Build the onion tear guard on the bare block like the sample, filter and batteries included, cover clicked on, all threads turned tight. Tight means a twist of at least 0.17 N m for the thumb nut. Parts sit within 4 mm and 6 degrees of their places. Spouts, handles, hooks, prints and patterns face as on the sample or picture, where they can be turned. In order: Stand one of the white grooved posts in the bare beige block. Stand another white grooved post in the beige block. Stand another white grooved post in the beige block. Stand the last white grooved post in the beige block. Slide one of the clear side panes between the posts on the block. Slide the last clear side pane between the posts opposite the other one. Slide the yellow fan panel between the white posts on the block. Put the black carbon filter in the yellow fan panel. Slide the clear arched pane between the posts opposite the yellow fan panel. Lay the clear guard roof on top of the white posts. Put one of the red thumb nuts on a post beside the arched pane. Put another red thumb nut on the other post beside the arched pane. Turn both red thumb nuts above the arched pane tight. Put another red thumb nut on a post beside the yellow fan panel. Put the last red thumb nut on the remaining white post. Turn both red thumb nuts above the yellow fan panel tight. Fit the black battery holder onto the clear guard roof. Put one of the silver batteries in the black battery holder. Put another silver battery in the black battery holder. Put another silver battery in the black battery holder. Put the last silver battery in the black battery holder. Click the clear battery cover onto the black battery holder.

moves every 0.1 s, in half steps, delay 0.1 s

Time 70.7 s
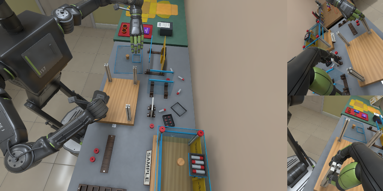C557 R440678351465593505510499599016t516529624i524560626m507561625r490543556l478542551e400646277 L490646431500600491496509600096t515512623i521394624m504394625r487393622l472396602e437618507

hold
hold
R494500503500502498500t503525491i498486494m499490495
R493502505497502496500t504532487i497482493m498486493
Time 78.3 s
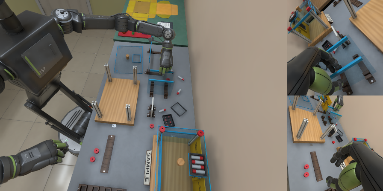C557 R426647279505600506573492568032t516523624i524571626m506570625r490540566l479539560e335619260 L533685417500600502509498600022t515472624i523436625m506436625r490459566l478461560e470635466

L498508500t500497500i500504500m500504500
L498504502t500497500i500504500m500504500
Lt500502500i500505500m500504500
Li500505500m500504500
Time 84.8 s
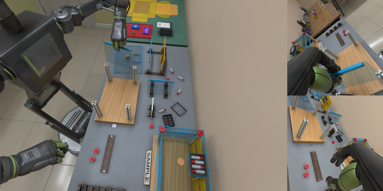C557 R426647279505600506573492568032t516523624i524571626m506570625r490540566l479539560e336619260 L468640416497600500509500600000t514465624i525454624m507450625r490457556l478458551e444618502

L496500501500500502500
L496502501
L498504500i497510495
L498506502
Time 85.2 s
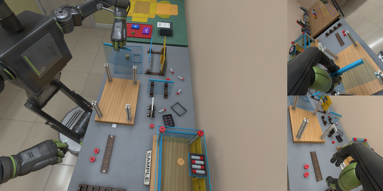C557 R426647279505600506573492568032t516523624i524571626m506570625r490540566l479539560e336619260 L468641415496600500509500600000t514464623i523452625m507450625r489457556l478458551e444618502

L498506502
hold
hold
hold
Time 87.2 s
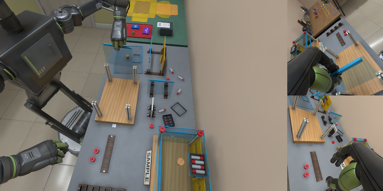C557 R426647279505600506573492568032t516523624i524571626m506570625r490540566l479539560e336619260 L468640415497600500507500600000t514464624i521452625m507451624r489457556l478458551e444618502

L498500500499496496500
L498500500499496496500
hold
L498498502500498498500
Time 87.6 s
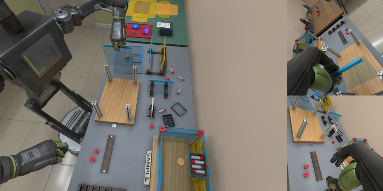C557 R426647279505600506573492568032t516523624i524571626m506570625r490540566l479539560e336619260 L468640415500600500504500600000t514464624i521452625m507451624r489457556l478458551e443618503

Lt503482493i499509496m498509494
hold
hold
Li498508497m499508496
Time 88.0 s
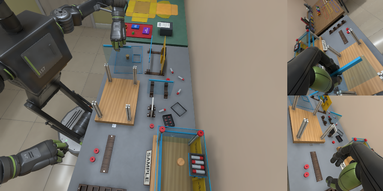C557 R426647279505600506573492568032t516523624i524571626m506570625r490540566l479539560e336619260 L468640415501600500503500600000t515464624i523451625m506451624r489457556l478458551e443618503

hold
hold
L496502503t502483494i498510496m501506497
L496506503500502498500
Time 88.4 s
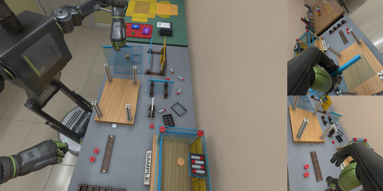C557 R426647279505600506573492568032t516523624i524571626m506570625r490540566l479539560e336619260 L468640415501600500503500600000t515464623i523450625m504451624r489457556l478458551e443618503

L498506502
L498504500i498509496m500508495
L498502500
hold
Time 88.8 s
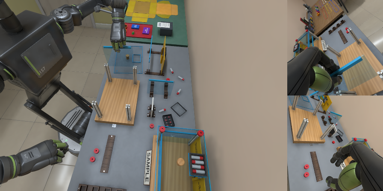C557 R426647279505600506573492568032t516523624i524571626m506570625r490540566l479539560e336619260 L468642415502600500504500600000t515464624i524451625m506451624r489457556l478458551e442618504

L498500502t501482493i497507497
hold
hold
L498496500
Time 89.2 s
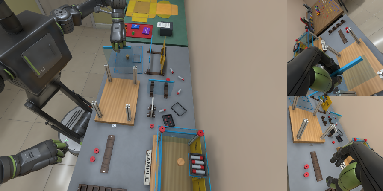C557 R426647279505600506573492568032t516523624i524571626m506570625r490540566l479539560e336619260 L468642415502600499504500600000t516464624i524451625m506451624r489457556l478458551e442618504

L498492500
L500488500i497509496
L498486502
L498486502
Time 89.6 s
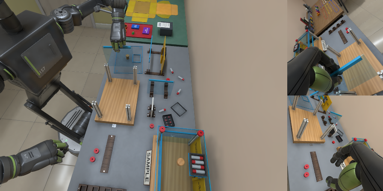C557 R426647279505600506573492568032t516523624i524571626m506570625r490540566l479539560e336619260 L468641415502600499504500600000t515464624i524451625m506451624r489457556l478458551e442618504

L498490502
L498494500
hold
hold
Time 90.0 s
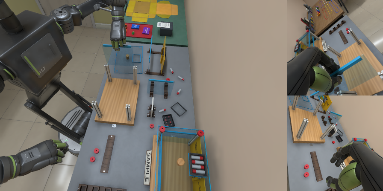C557 R426647279505600506573492568032t516523624i524571626m506570625r490540566l479539560e336619260 L468640415502600499504500600000t515464624i524451625m506451624r489457556l478458551e443617503

hold
hold
L498498502500502502500
L498498502500504502500
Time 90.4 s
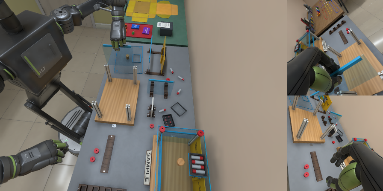C557 R426647279505600506573492568032t516523624i524571626m506570625r490540566l479539560e336619260 L468639415502600499504500600000t515464624i524451625m506451624r489457556l478458551e443617503

L500500500500504502500
L500500500500504502500
L498500500500506502500
hold
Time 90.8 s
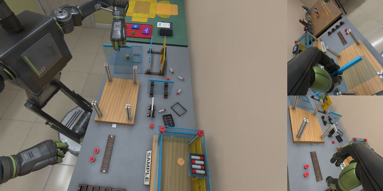C557 R426647279505600506573492568032t516523624i524571626m506570625r490540566l479539560e336619260 L468640415500600500507500600000t515464624i524451625m506451624r489457556l478458551e444618503

L498498502500502500500
hold
hold
hold
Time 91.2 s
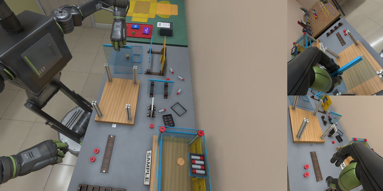C557 R426647279505600506573492568032t516523624i524571626m506570625r490540566l479539560e336619260 L468640415499600500509500600000t515464624i524451625m506451624r489457556l478458551e444618502

L498498500
hold
L498500500
L498504502
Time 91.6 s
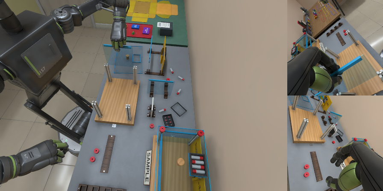C557 R426647279505600506573492568032t516523624i524571626m506570625r490540566l479539560e336619260 L468640415499600500509500600000t515464624i524451625m506451624r489457556l478458551e444618502

L498506502
L498506502
L498506500
hold
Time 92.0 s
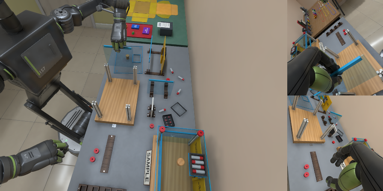C557 R426647279505600506573492568032t516523624i524571626m506570625r490540566l479539560e336619260 L468642415499600500509500600000t515464624i524451625m506451624r489457556l478458551e444618503

L496500501
hold
L498498502
hold
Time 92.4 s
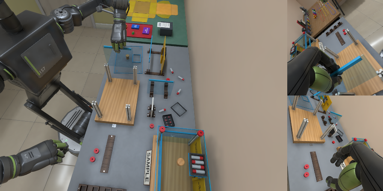C557 R426647279505600506573492568032t516523624i524571626m506570625r490540566l479539560e336619260 L468642415499600500509500600000t515464624i524451625m506451624r489457556l478458551e443618503

L498500502498500500500
L499512506496500501500
L498526512494500501500
L498530514492500501500
